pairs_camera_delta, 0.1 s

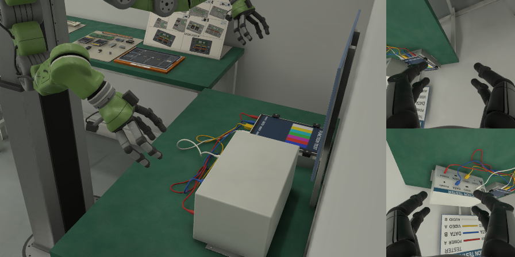R -91 36 940, 64 66 39, 3 -53 84, 89, tips 19 -53 147, 18 52 147, -18 52 147, -18 -53 147. L 241 -358 1581, 44 90 0, 72 -35 60, 89, tips 18 53 147, 18 -52 147, -18 -52 147, -18 52 147. Base. Camera 769, 3 -84 -54

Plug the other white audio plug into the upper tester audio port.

done
